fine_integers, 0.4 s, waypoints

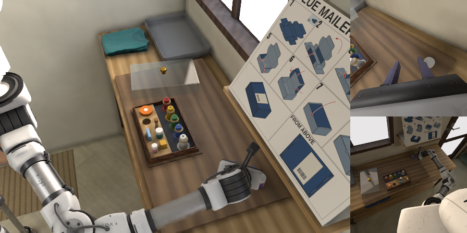R 867 -15 93, 26 71 -65, 94 -35 0, 46. Base. Camera 700 -580 877, -3 70 -71, 100 2 -3
86668,-1458,9316,-20406,-14232,-9367,4598,0,0,0

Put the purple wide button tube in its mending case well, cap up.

91908,-3514,8463,-20417,-13985,-9604,4598,3,-3,-1
